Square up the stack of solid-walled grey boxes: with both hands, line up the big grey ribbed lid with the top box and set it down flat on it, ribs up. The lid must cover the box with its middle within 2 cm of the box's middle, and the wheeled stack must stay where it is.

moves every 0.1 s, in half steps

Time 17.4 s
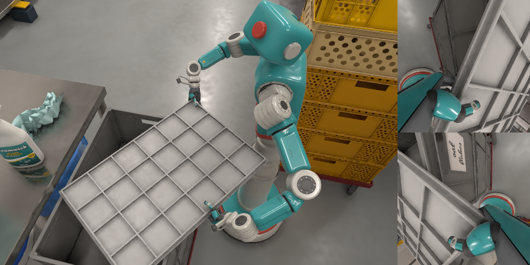C554 R496735452522500402480598496020t509511581i514542583m501540582r491538580l481536572e540699506 L505735350440500580517402513020t513487582i514456584m506457583r491460581l481462572e573697351

R501496505500504500500t501489500i500515499m501515500r500515500l500517501 L504498500t498508500i499486498m499486499r501484499l500482500
R504496512500508500500i500510500r501510500l501515500 L505498496t498504500i499490499m499491499r501489499l500487500
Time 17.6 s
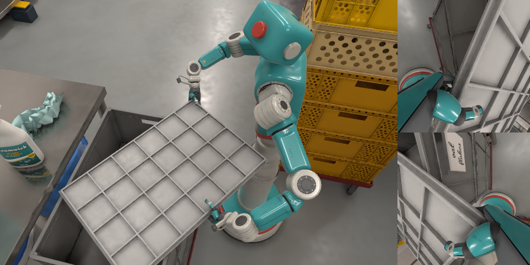C554 R496735452520500402480598496040t510503581i514554582m501552582r491551581l481549573e540699506 L505735350440500580517402513037t512493582i514445583m505447583r491447581l481448573e573697350

R507494520499510502500t501497500i500502500r501505499l501509499 L505498491i500498500m498498500l501495499
R508494526499516502500t500505500m501501500 L507498485i500502500m498501500
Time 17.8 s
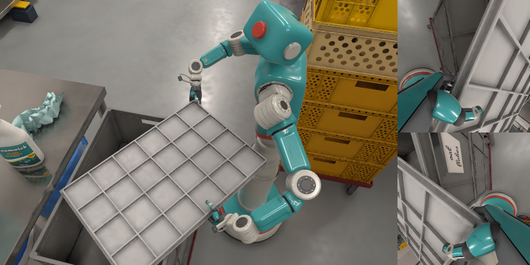C554 R496734455516500401479598496043t510502581i514555583m502554582r491552580l481554572e542699508 L505734349440500580517402513038t511493582i514444583m504446583r492446580l481446572e573697350

R512498526500524500500r500502500 L505498480t499499500
R521500515500530500500t499506500i500499500 L498498476500498500500
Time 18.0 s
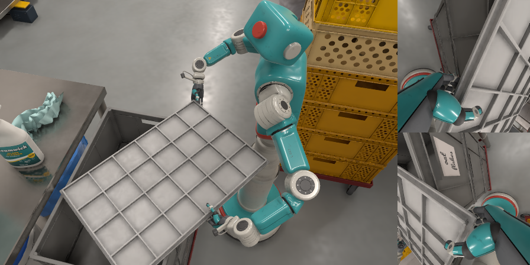C554 R497734457509500400479598498039t510505581i514554582m503554582r491554580l481555572e545698511 L506734347440500580517402513036t510492582i514446582m503446583r492446580l482445572e572697350

R532498498500534500500 L492498474500496500500i500501500
R544498482500530500500 L487498476500492500500
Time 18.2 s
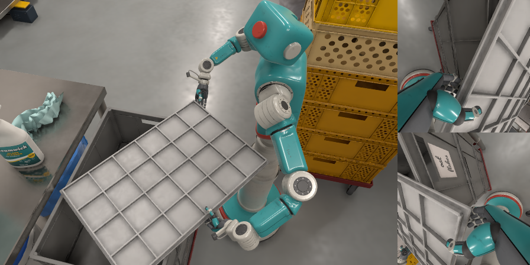C554 R499734457496500400479598501036t510508581i514554582m503554582r491554580l481555572e550697514 L505734344439500579517402513036t510492582i514446582m503446583r492446580l482445572e569697349

R555500470500524500500 L479498476500488500500
R555500459500516500500 L475498476500486500500
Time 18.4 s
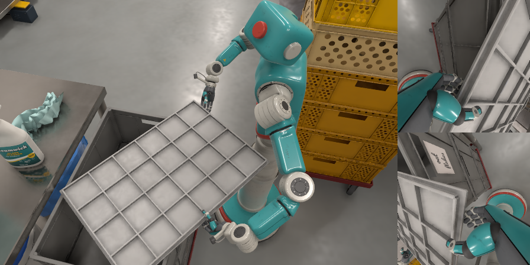C554 R506734453486500401479598503036t510508581i514553582m503554582r491554580l481555572e554696516 L502734341435500576516402514035t510492582i514447582m503446583r492446580l482445572e567697349

R551498449498510499500 L472498476500486500500
R546496446498506499500 L473500479500488500500
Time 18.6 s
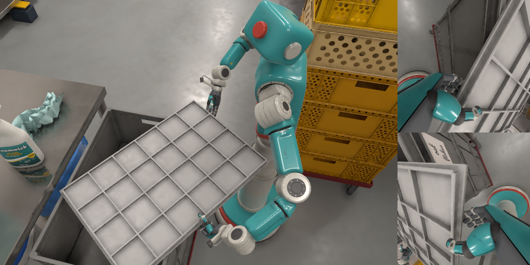C554 R510734448483500401480598503036t510508581i514553582m503554582r491554580l481555572e555696516 L499734339432500573515402514035t510492582i514447582m503446583r492446580l482445572e565697348

R543498444 L474498482500490500500
R536498447500502500500 L477498484500492500500
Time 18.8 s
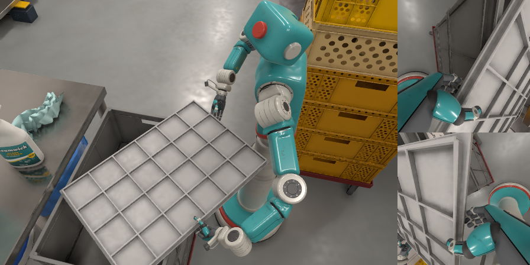C554 R515734441482499402480598503036t510508581i514553582m503554582r491554580l481555572e555698515 L495734336429500570514402515035t510492582i514447582m503446583r492446580l482445572e562698348

R531498453499504502500 L480498486500494500500
R523498462 L481498489499494502500
